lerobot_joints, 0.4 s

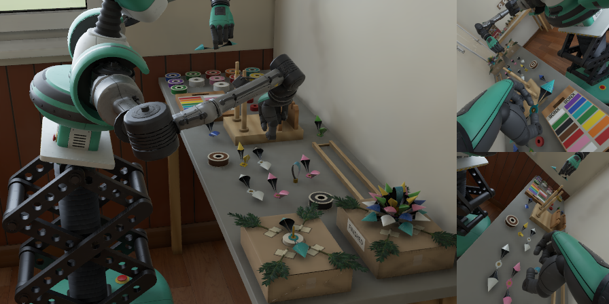R joints 95 84 -68 106 126 -85 -63, 438 -308 159, 0 2 -100, 6 100 2, 15, tips 17 25 106, 17 68 107, 7 43 74, -10 40 66, -22 39 59. L joints 118 75 -86 99 134 -95 -70, 442 283 213, 1 -3 -100, 21 98 -2, 7, tips 18 -31 106, 18 -62 109, 7 -45 64, -10 -41 58, -22 -41 52. Torso joints 153. Base. Camera 14 -1685 774, 21 88 -42, 97 -23 0
{"right_j1.pos": 94.9, "right_j2.pos": 84.3, "right_j3.pos": -68.4, "right_j4.pos": 106.2, "right_j5.pos": 126.5, "right_j6.pos": -84.6, "right_j7.pos": -62.5, "right_grip.pos": 16, "right_thumb_x.pos": 17.0, "right_thumb_y.pos": 25.3, "right_thumb_z.pos": 106.3, "right_index_x.pos": 17.2, "right_index_y.pos": 68.3, "right_index_z.pos": 107.3, "right_middle_x.pos": 6.7, "right_middle_y.pos": 43.2, "right_middle_z.pos": 74.0, "right_ring_x.pos": -10.2, "right_ring_y.pos": 40.4, "right_ring_z.pos": 65.8, "right_little_x.pos": -21.6, "right_little_y.pos": 38.9, "right_little_z.pos": 59.4, "left_j1.pos": 118.3, "left_j2.pos": 74.7, "left_j3.pos": -85.9, "left_j4.pos": 98.9, "left_j5.pos": 133.8, "left_j6.pos": -94.6, "left_j7.pos": -69.7, "left_grip.pos": 8, "left_thumb_x.pos": 18.0, "left_thumb_y.pos": -30.7, "left_thumb_z.pos": 106.4, "left_index_x.pos": 18.2, "left_index_y.pos": -61.6, "left_index_z.pos": 108.5, "left_middle_x.pos": 6.5, "left_middle_y.pos": -44.5, "left_middle_z.pos": 64.2, "left_ring_x.pos": -10.1, "left_ring_y.pos": -41.3, "left_ring_z.pos": 57.5, "left_little_x.pos": -21.5, "left_little_y.pos": -41.0, "left_little_z.pos": 52.5, "t1.pos": 153.3, "forward.pos": 0.0, "left.pos": 0.0, "turn_left.pos": 0.0}

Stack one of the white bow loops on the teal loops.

{"right_j1.pos": 97.7, "right_j2.pos": 73.7, "right_j3.pos": -75.5, "right_j4.pos": 98.1, "right_j5.pos": 128.1, "right_j6.pos": -101.2, "right_j7.pos": -90.4, "right_grip.pos": 16, "right_thumb_x.pos": 16.8, "right_thumb_y.pos": 25.6, "right_thumb_z.pos": 106.3, "right_index_x.pos": 16.9, "right_index_y.pos": 68.4, "right_index_z.pos": 107.2, "right_middle_x.pos": 6.7, "right_middle_y.pos": 44.1, "right_middle_z.pos": 73.2, "right_ring_x.pos": -10.2, "right_ring_y.pos": 40.5, "right_ring_z.pos": 65.8, "right_little_x.pos": -21.1, "right_little_y.pos": 39.7, "right_little_z.pos": 58.7, "left_j1.pos": 121.7, "left_j2.pos": 72.2, "left_j3.pos": -82.4, "left_j4.pos": 105.9, "left_j5.pos": 141.1, "left_j6.pos": -100.6, "left_j7.pos": -68.5, "left_grip.pos": 0, "left_thumb_x.pos": 18.4, "left_thumb_y.pos": -33.0, "left_thumb_z.pos": 105.6, "left_index_x.pos": 19.0, "left_index_y.pos": -56.6, "left_index_z.pos": 106.4, "left_middle_x.pos": 6.5, "left_middle_y.pos": -44.6, "left_middle_z.pos": 64.1, "left_ring_x.pos": -10.4, "left_ring_y.pos": -41.6, "left_ring_z.pos": 57.2, "left_little_x.pos": -20.7, "left_little_y.pos": -40.1, "left_little_z.pos": 53.2, "t1.pos": 154.8, "forward.pos": 0.0, "left.pos": -0.1, "turn_left.pos": 0.0}
